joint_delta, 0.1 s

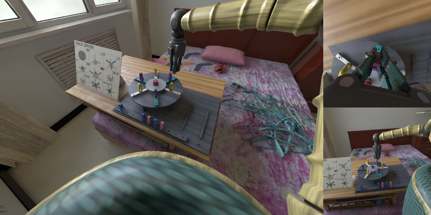R joints 121 6 69 84 124 78 104, 726 187 173, -1 0 -100, -58 -82 0, 13. Torso joints 479. Camera 122 29 524, 60 25 -76, 38 -93 0

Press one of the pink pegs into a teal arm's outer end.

R495501495507494489504487
